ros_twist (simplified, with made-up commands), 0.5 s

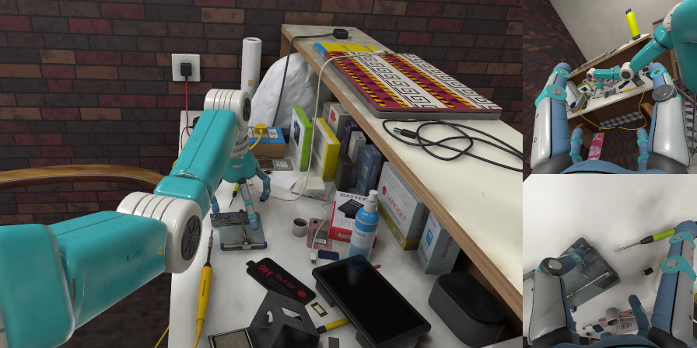R 579 -535 37, 7 -16 -99, 19 -97 17, 91, tips 0 -53 124, 96 0 109, 0 51 124, -93 0 111. L 339 61 326, 8 -99 -7, -95 -10 31, 126, tips 0 73 123, 73 0 123, 0 -73 123, -73 0 123. Camera -131 -443 528, 85 -16 -51, -14 -99 7

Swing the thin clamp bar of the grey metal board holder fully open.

right_twist: {linear: {x: -0.027, y: 0.010, z: 0.007}, angular: {x: 0.03, y: 0.07, z: 0.67}}
right_gripper: {position: 0.109}
right_thumb: {thumb_x: 0.000, thumb_y: 0.000, thumb_z: 0.000}
right_index: {index_x: 0.000, index_y: 0.000, index_z: 0.000}
right_middle: {middle_x: 0.000, middle_y: 0.000, middle_z: 0.000}
right_ring: {ring_x: 0.000, ring_y: 0.000, ring_z: 0.000}
left_twist: {linear: {x: 0.000, y: 0.000, z: 0.000}, angular: {x: 0.00, y: 0.00, z: 0.00}}
left_gripper: {position: 0.126}
left_thumb: {thumb_x: 0.000, thumb_y: 0.000, thumb_z: 0.000}
left_index: {index_x: 0.000, index_y: 0.000, index_z: 0.000}
left_middle: {middle_x: 0.000, middle_y: 0.000, middle_z: 0.000}
left_ring: {ring_x: 0.000, ring_y: 0.000, ring_z: 0.000}
